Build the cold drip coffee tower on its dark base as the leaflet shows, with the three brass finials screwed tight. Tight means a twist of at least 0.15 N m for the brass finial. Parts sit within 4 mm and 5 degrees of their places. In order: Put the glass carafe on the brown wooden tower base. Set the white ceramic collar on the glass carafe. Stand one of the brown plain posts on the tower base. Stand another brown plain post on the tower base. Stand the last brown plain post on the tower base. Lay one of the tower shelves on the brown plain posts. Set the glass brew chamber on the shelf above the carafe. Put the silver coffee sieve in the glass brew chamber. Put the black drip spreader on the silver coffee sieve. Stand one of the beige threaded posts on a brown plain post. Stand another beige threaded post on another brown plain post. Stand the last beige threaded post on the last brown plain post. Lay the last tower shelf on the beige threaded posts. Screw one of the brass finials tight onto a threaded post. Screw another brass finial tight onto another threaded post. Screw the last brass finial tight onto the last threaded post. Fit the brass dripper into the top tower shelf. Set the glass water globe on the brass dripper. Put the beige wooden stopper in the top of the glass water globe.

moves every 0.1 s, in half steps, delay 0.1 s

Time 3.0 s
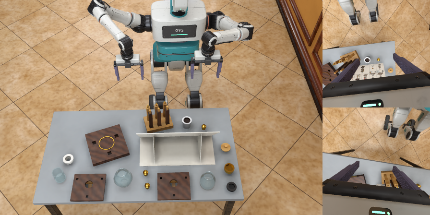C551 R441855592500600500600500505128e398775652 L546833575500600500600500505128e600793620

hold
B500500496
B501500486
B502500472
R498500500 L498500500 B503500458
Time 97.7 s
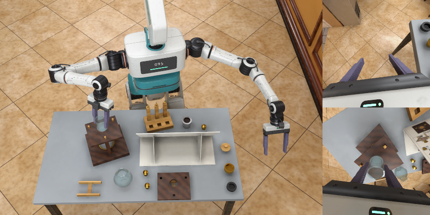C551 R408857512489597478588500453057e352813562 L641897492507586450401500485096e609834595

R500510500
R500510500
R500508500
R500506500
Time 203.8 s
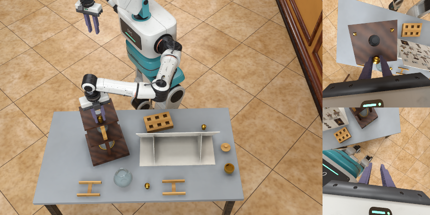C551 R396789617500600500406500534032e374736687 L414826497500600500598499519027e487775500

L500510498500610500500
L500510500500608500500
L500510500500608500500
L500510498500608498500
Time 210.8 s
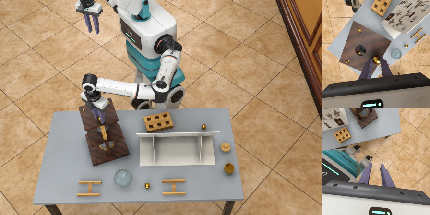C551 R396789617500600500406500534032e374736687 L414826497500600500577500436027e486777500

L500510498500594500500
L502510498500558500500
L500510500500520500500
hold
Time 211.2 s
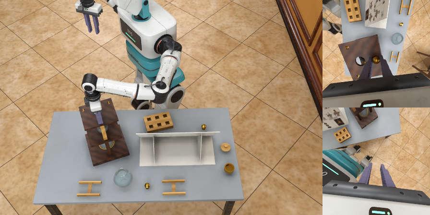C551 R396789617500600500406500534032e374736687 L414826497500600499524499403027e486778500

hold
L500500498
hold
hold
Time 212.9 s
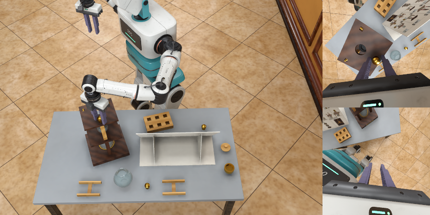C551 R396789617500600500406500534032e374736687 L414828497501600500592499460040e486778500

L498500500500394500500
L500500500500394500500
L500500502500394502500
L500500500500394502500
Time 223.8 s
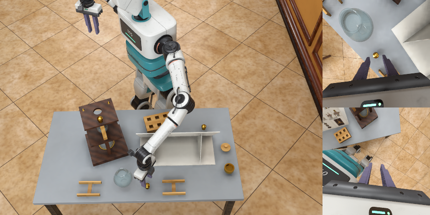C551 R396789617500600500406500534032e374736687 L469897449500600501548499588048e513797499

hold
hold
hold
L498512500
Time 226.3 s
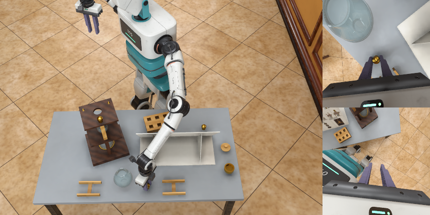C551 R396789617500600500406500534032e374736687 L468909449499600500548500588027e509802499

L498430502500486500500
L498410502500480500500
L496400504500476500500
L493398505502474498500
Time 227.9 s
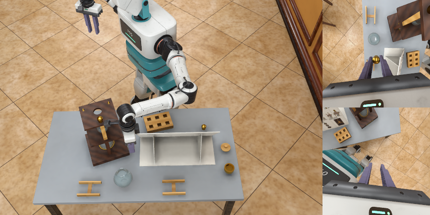C551 R396789617500600500406500534032e374736687 L451827463500600499476501597027e514775500

L446440545500476500500
L442448547500476500500
L439456551502476500500
L437462553502478500500
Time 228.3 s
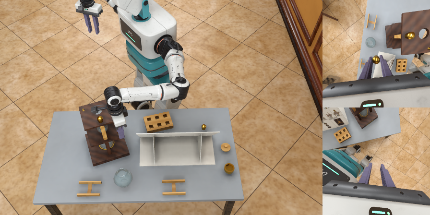C551 R396789617500600500406500534032e374736687 L440816472500600499460501592027e507770500

L431466558500476502500
L424470562500474500500e440468515
L422476565500474500500
L422480565500474500500
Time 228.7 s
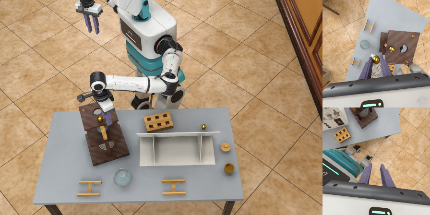C551 R396789617500600500406500534032e374737687 L423807486501600500441501581027e490762503

L422484565500474502500
L420490565500474502500
L422500563500474500500
L428510560500476500500
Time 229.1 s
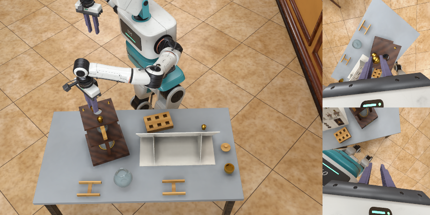C551 R396789617500600500406500534032e374737687 L407804499501600499428501569027e478760507

L439522551500478502500
L450534542500480502500
L463548531500482502500
L474556522500482500500
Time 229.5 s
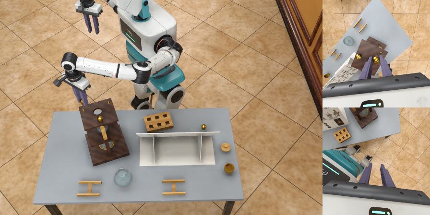C551 R396789617500600500406500534032e374737687 L392811512501600499416501554027e464761512

L485548511500488500500
L494536503
L500518500
hold
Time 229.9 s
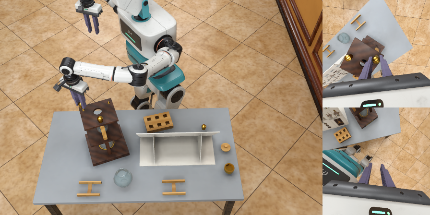C551 R396789617500600500406500534032e374737687 L389820514501600499412501548027e463764512

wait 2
L500500500
L500504502
L500506502502500502500
L500508500
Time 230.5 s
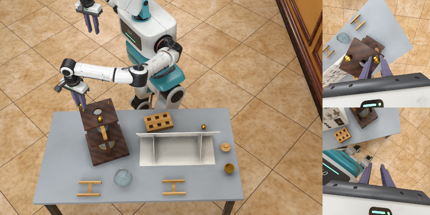C551 R396789617500600500406500534032e374737687 L389821514501600499412501548027e464765511

L500510500
L500510500
L500510500
L500510498
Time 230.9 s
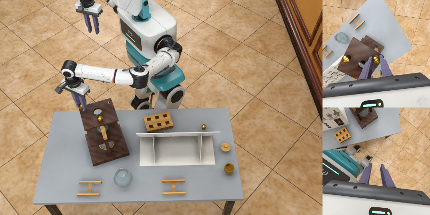C551 R396789617500600500406500534032e374737687 L389823514500600500412500548027e464766511

L500512498
L502516500
L500510500
L500502500
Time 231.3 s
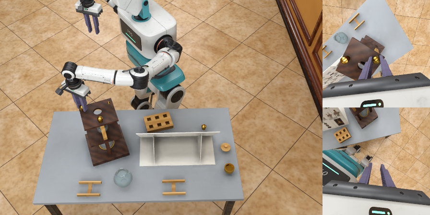C551 R396789617500600500406500534032e374737687 L390825514500600500412500548027e464767510

hold
hold
L500506500
L500508500500506500500
L500508500500544500500
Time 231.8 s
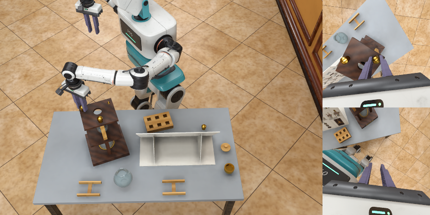C551 R396789617500600500406500534032e374737687 L390825514500600500412500548027e464767510

L500508500500586500500e500504498
L500510500500604500500e500504498
L500510500500606500500
L500510500500606500500
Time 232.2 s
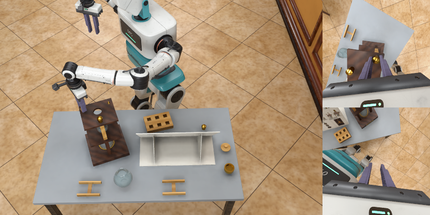C551 R396789617500600500406500534032e374737687 L390825514500600499458500591027e464768510

L498510498500608498500
L500510498500608498500
L500510500500608500500
L500510500500606500500
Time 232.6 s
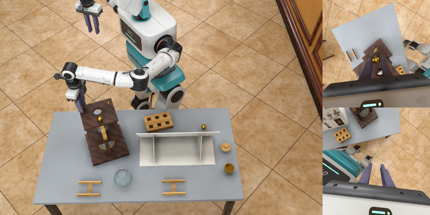C551 R396789617500600500406500534032e374737687 L389826514499600500537500593027e464770510

L500510498500606500500
L500510500500608500500
L500510500500608500500
L500510498500608498500
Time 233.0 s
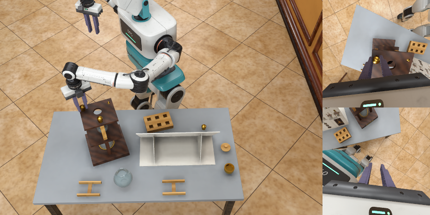C551 R396789617500600500406500534032e374737687 L390826514499600500589501546027e464771509

L500510498500606498500e500504500
L500510500500606500500e502502498
L500510500500608500500
L500510500500608500500
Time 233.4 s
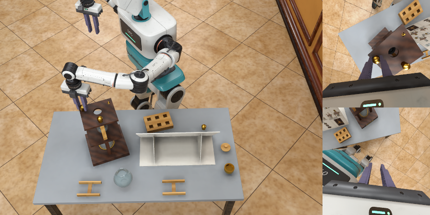C551 R396789617500600500406500534032e374737687 L390826514500600500594500466027e464772509

L498510500500606500500
L498510500500606500500
L500510498500600500500
L500510498500562500500
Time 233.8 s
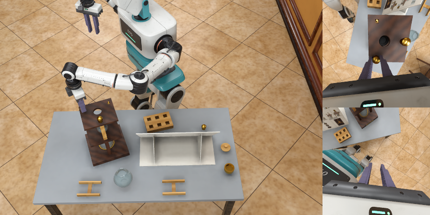C551 R396789617500600500406500534032e374737687 L390826514500600500531500405027e463773509

L500510500500522500500
hold
hold
L500500498
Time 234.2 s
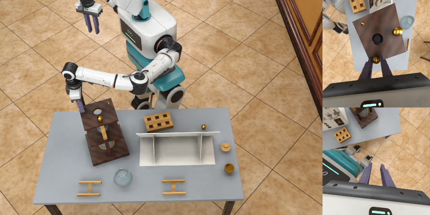C551 R396789617500600500406500534032e374737687 L390826514500600500514500401027e463774509

hold
hold
hold
L498502502500500500515
L498502500500500500513
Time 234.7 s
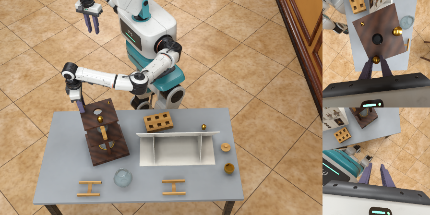C551 R396789617500600500406500534032e374737687 L390826514500600500514500401027e463774509

hold
L500500500
L500500500500498500500
L500502500500464500500
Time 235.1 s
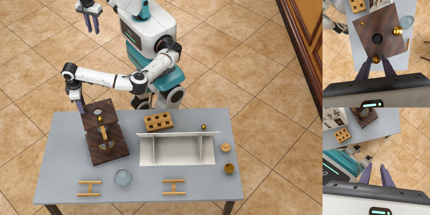C551 R396789617500600500406500534032e374737687 L389826514500600500514500401040e463774509

L500506500500420500500
L500506500500400500500
L500502500500396500500
L500500500500394500500
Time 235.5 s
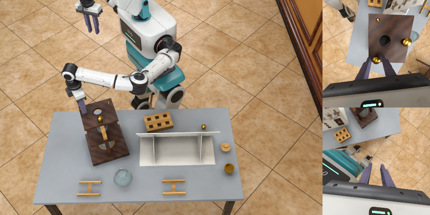C551 R396789617500600500406500534032e374737687 L389827514500600500567500426040e463774509

L500500500500394500500
L500500500500396500500
L500498500500396500500
L500498500500394500500e506490501
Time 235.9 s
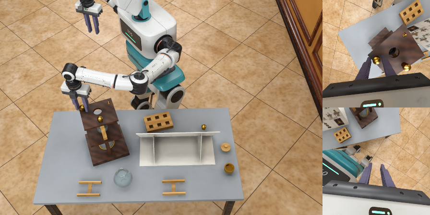C551 R396789617500600500406500534032e374737687 L389827514500600500600500498040e463773509

L500500500500394500500
L500500500500396500500
L500500500500396500500
L500498500500396502500
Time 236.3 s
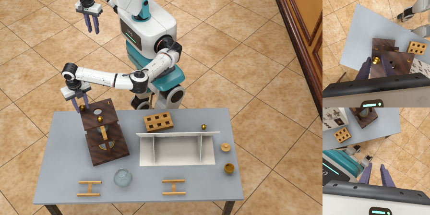C551 R396789617500600500406500534032e374736687 L389827514500600500570500571040e463771510

L500498500500394502500
L500500500500394500500
L500500500500396500500e498486504
L500500500500396500500
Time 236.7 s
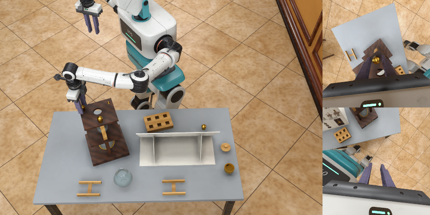C551 R396789617500600500406500534032e374736687 L390826514500600500506500600040e464771509

L500498500500394500500
L500498500500394500500
L500500500500396500500
L500500500500396500500
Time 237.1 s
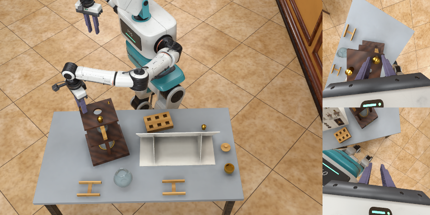C551 R396789617500600500406500534032e374737687 L389826514500600500432500573040e464768510

L500500500500396500500
L500500500500394500500
L500498500500394500500
L500498500500396500500
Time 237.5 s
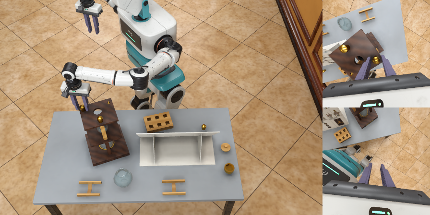C551 R396789617500600500406500534032e374737687 L389826514500600500400500491040e464767511

L500500500500396500500e500486504
L500500500500394500500
L500498500500398500500
L502500500500426500500
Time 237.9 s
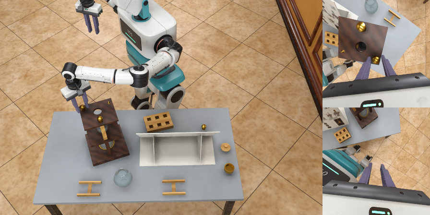C551 R396789617500600500406500534032e374736687 L389826514500600500438500421040e464764511

L500500500500460500500
L500500500500484500500
hold
hold
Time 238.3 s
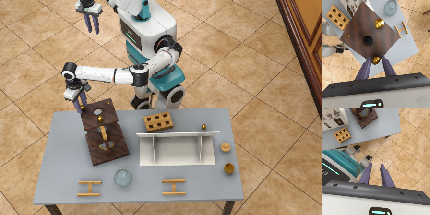C551 R396789617500600500406500534032e374736687 L390826514500600500462500407040e464764511

L500500500500500500460
hold
hold
hold
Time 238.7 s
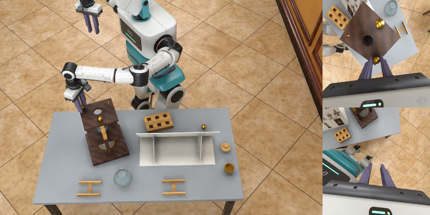C551 R396789617500600500406500534032e374736687 L390826514500600500463500407027e464764511

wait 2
L500504500
L500508500500508500500
L500508500500546498500
L500510498500586498500
L500510498500604500500
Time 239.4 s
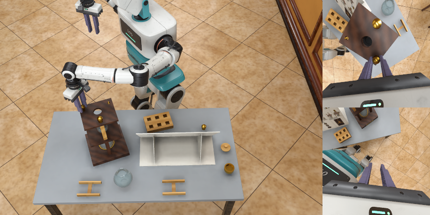C551 R396789617500600500406500534032e374736687 L389826514500600500441500419027e464765511

L502510500500608500500
L500510500500608500500
L500510498500608498500
L500510498500608498500
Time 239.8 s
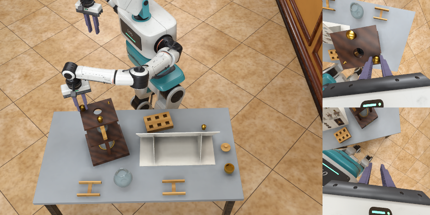C551 R396789617500600500406500534032e374736687 L389826514500600500403500478027e464766511

L500510498500608500500
L500510498500608500500e500504498
L500510498500608500500
L500510500500608500500
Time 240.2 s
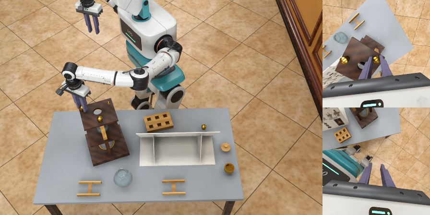C551 R396789617500600500406500534032e374737687 L389826514500600500417500556027e464768510

L500510500500608500500
L500510498500608500500
L500510498500608500500
L500510498500608500500
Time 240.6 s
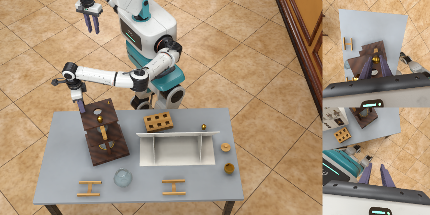C551 R396789617500600500406500534032e374737687 L390826514500600500495500600027e464770510

L500510500500608500500
L500510500500608500500
L500510500500608500500
L500510498500608500500
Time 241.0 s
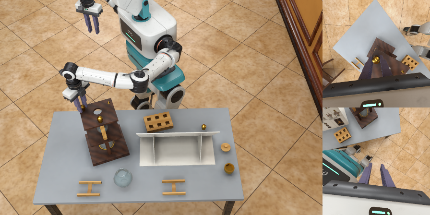C551 R396789617500600500406500534032e374737687 L390826514500600500570500571027e463772509

L500510498500608500500
L500510500500606500500e498500500
L498510500500608500500
L498510500500608500500
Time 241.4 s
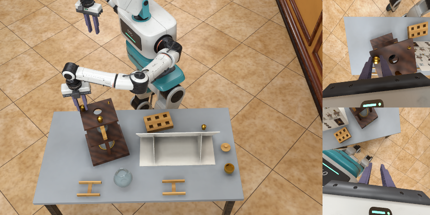C551 R396789617500600500406500534032e374737687 L390826514500600500600500498027e463772509

L500510500500608500500
L500510500500608500500
L500510500500608500500
L500510500500608500500
